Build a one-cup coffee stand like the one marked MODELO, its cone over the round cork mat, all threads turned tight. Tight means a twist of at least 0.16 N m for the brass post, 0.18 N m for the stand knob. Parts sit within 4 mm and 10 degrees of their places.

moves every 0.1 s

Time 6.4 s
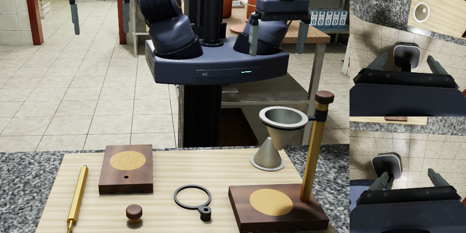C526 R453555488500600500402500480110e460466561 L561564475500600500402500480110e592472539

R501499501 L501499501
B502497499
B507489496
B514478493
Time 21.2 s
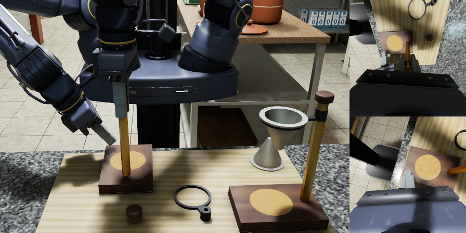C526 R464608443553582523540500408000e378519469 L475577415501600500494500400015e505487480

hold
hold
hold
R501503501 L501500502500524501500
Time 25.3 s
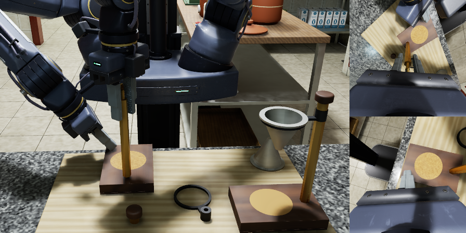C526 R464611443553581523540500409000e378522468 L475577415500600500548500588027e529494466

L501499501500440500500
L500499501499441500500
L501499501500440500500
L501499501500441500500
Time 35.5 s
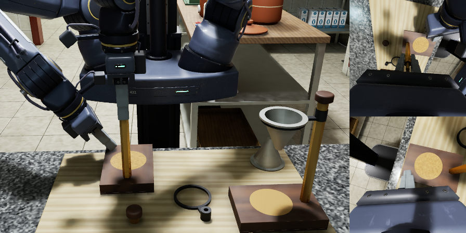C526 R464611443553581523540500408000e378522468 L475578415500600500496500600015e526492468

L501500501500560500500
L501500501500560500500
L501500501500559500500
L501500501500560500500
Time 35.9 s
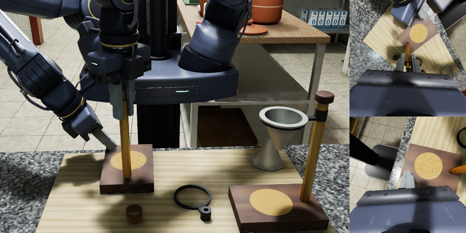C526 R464611443553581523540500408000e378522468 L475578415500600500575500566015e531495465

L501500501500560500500
L501500501500559500500
L501500501500555500511
L501500501500534500500
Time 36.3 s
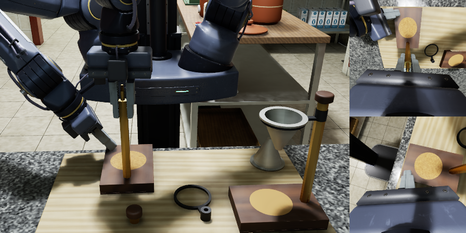C526 R464611443553581523540500408000e378522468 L475578415500600500600500492015e535498462

L500500501500514500500
hold
L501499501
hold
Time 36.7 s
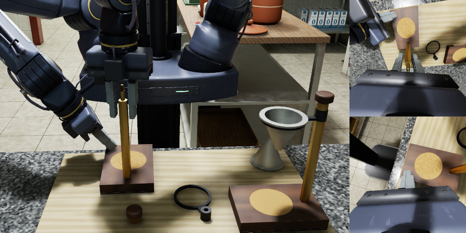C526 R464611443553581523540500408000e378522468 L475578415500600500599500486026e535499461

hold
hold
L500500500500475500500
L500500500500451500500
L500499501500441500500e493493506
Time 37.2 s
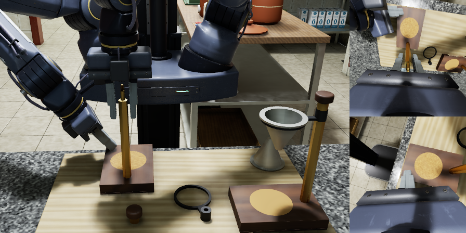C526 R464611443553581523540500408000e378522468 L475578415500600500600500510026e533498462

L501499501499440500500
L501499501500441500500
L501499501500441500500
L501499500500440500500
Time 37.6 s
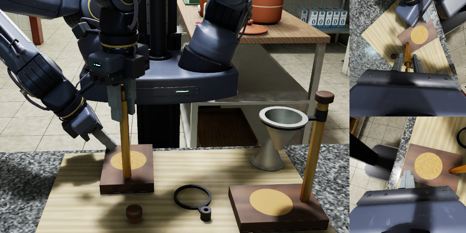C526 R464611443553581523540500408000e378522468 L475578415500600500547500588026e530494465

L500499501500440500500
L501499501500441500500
L501499501500441500500
L501499501500440500500
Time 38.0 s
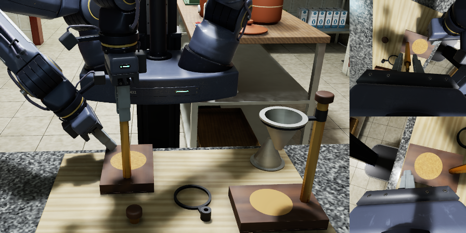C526 R464611443553581523540500408000e378522468 L475578415500600500462500593026e525491469

L500500501500441500500
L501500500500441500500
L501500500500441500500
L501499501500441500500
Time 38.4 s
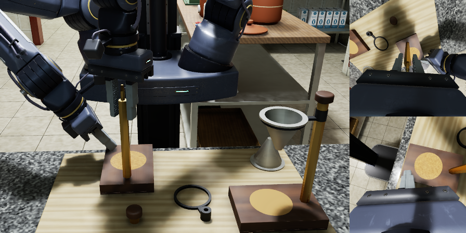C526 R464611443553581523540500408000e378522468 L475578415500600500408500540026e519489472

L501499502500442500500
L501499501500441500500
L501500501500441500500
L501500501500440500500
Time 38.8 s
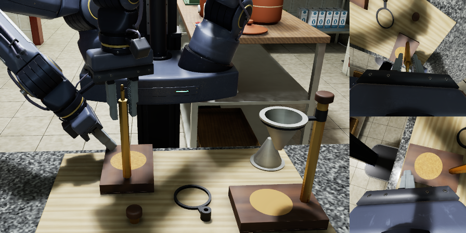C526 R464611443553581523540500408000e378522468 L475578415500600500415500447026e513488476

L501499501500440500500
L500499501500441500500
L501499501500440500500
L501500501500442500500
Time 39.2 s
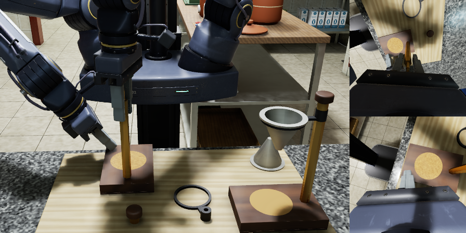C526 R464611443553581523540500408000e378522468 L475578415500600500487500401026e506488480

L501500500500445500481
L501499500500466500500
L501499501500487500500
hold
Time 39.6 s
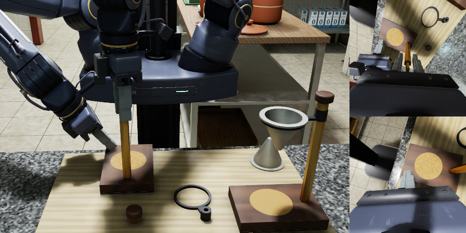C526 R464611443553581523540500408000e378522468 L475578415500600501538501408026e502488482

hold
hold
L500500501500504500500
L500500501500524500500
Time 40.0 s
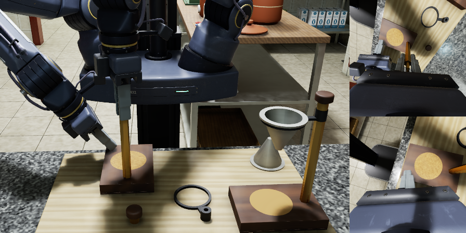C526 R464611443553581523540500408000e378522468 L475578415500600500538500407015e502488482

L501500501500546500500
L501500501500557500500
L501500501500559500500
L501500501500560500500
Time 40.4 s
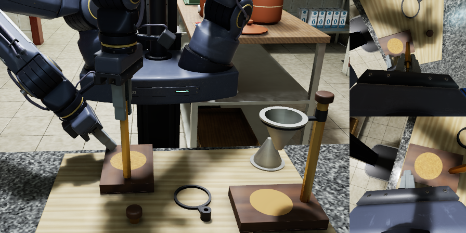C526 R464611443553581523540500408000e378522468 L475578415500600500463500407015e508487479

L501500501500560500500
L501500501500560500500
L501500501500560500500
L500500501500559500500
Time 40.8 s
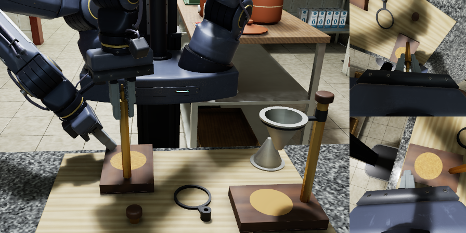C526 R464611443553581523540500408000e378522468 L475578415500600500405500469015e515488475

L500500501500560500500
L500500501500560500500
L500500501500560500500
L500500501500560500500
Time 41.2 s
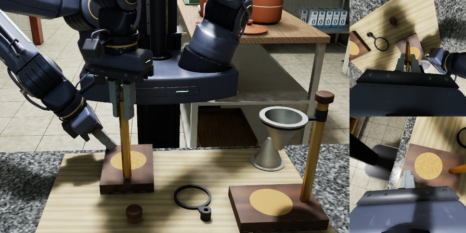C526 R464611443553581523540500408000e378522468 L475578415500600500415500552015e521489471

L500500501500560500500
L500500501500559500500
L500500501500560500500
L500500501500560500500
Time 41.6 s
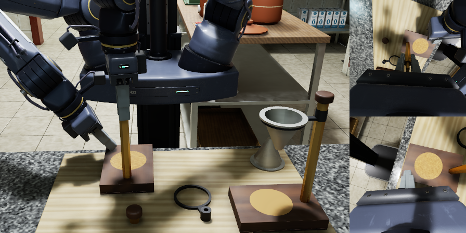C526 R464611443553581523540500408000e378522468 L475578415500600500487500599015e526492468

L500500501500559500500
L500500501500559500500
L500500501500559500500
L500500501500559500500
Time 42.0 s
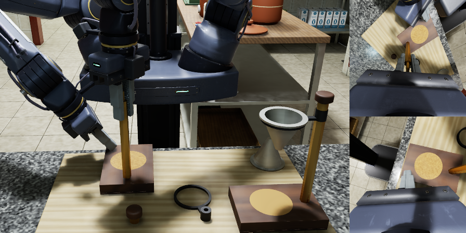C526 R464611443553581523540500408000e378522468 L475578415500600500567500574015e531495464

L500500501500558500500
L500500501500559500500
L500500501500556500512
L500500501500536500500
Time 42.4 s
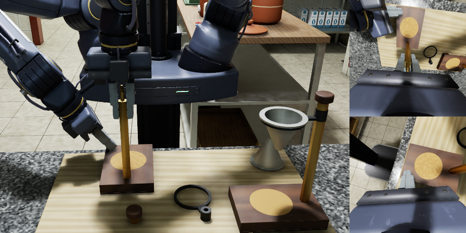C526 R464611443553581523540500408000e378522468 L475578415500600500600500498015e535499461

L501500501500513500500
hold
hold
hold
hold
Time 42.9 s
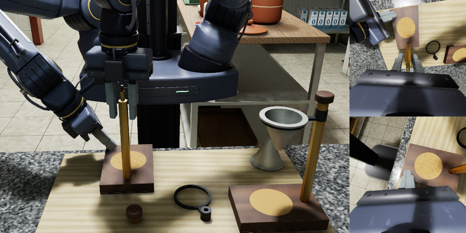C526 R464611443553581523540500408000e378522468 L475578415500600500599500487027e535499461

hold
L501499501500476500500
L500499501500452500500
L500499501500441501500e493493505
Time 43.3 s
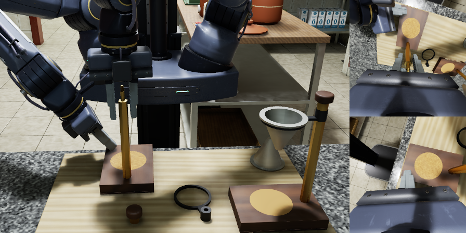C526 R464611443553581523540500408000e378522468 L475578415500600500595500531027e533498462

L501499501500440500500
L501499501500440500500
L500499501499440500500
L501500501500440500500
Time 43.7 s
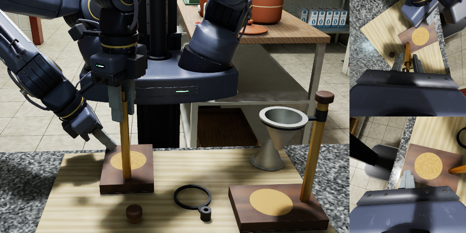C526 R464611443553581523540500408000e378522468 L475578415500600500547500588027e530494465

L501500501500441500500
L501499500500441500500
L501499501500441500500
L501499501500440500500
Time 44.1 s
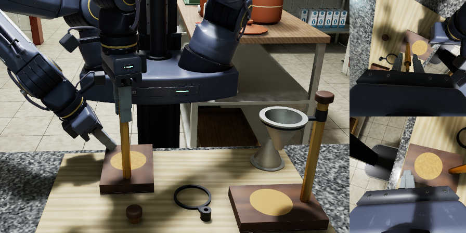C526 R464611443553581523540500408000e378522468 L475578415500600500452500588027e525491469

L501499501500441500500
L501499501500441500500
L501500501500441500500
L500500501500440500500
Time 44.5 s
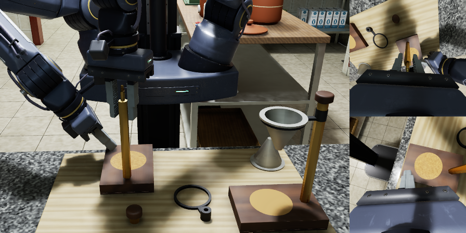C526 R464611443553581523540500408000e378522468 L475578415500600500402500521027e519489472

L500500501500440500500
L501499501500440500500
L501499501500442500500
L501499501500440500500
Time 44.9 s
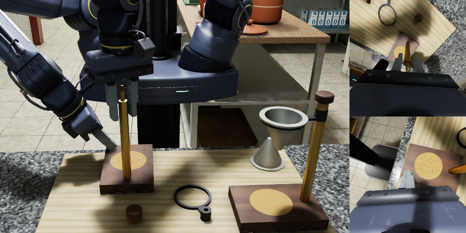C526 R464611443553581523540500408000e378522468 L475578415500600501421500438027e513488476

L501499501499440500500
L501499501499441500500
L501500501500441500500
L501500500500441500500
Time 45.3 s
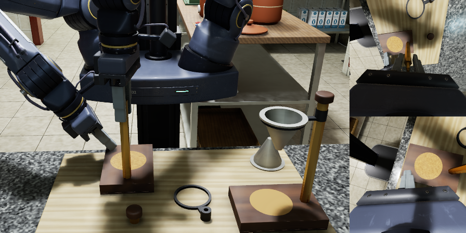C526 R464611443553581523540500408000e378522468 L475578415500600500496500400027e506488480

L501500500500445500480
L500499501500464500500
L501499501500486500500
L501499501
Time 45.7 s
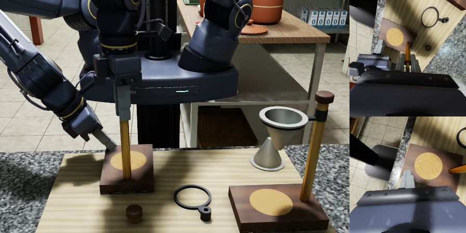C526 R464611443553581523540500408000e378522468 L475578415500600500539500408015e502488481

hold
hold
L501500501500504500500
L501500501500524500500
L501500501500545500500
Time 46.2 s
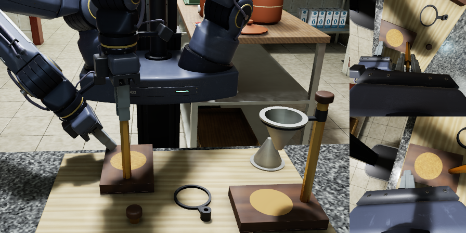C526 R464611443553581523540500408000e378522468 L475578415500600500525500403015e503488481

L501500501500555500500
L501500501500556500500
L501500501500558500500
L501500501500559500500
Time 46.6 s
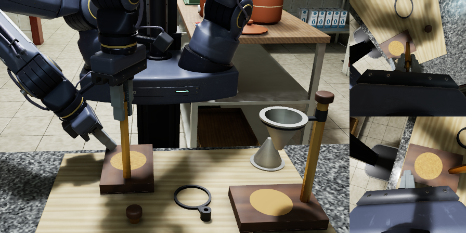C526 R464611443553581523540500408000e378522468 L475578415500600500446500416015e509487478

L501500501500557500500
L501500500500557500500
L501500500500557500500
L501500500500558500500
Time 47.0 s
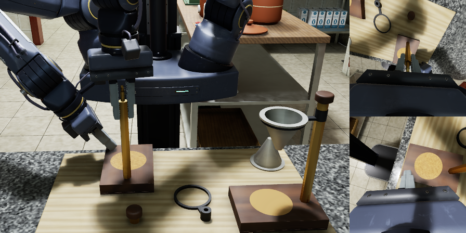C526 R464611443553582523540500408000e378522468 L475578415500600500401500484015e516488474

L500500500500558500500
L500500500500558500500
L500500500500558500500
L500500500500557500500
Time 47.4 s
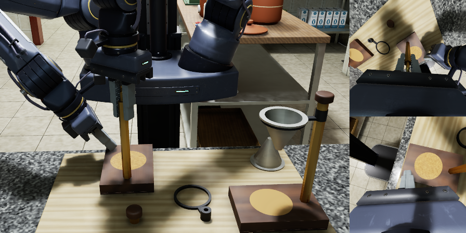C526 R464611443553582523540500408000e378522468 L475578415500600500423500564015e522490471

L500500501500557500500
L500500501500558500500
L500500501500558500500
L500500501500557500500
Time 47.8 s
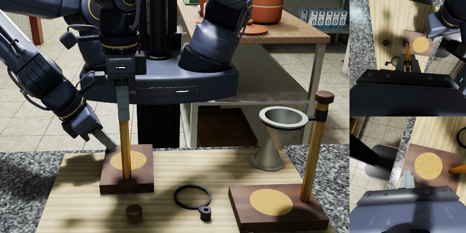C526 R464611443553581523540500408000e378522468 L475578415500600500496500600015e527492467

L500500501500558500500
L500500501500556500500
L500500501500549500500
L500500502500542500500
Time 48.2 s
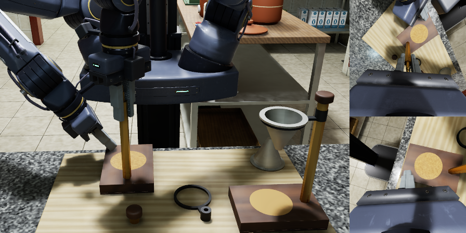C526 R464611443553581523540500408000e378522468 L475578414500600500568500573015e531495464

L500500502500536500500
L500500502500532500500
L500500502500525500500
L500500502500521500500
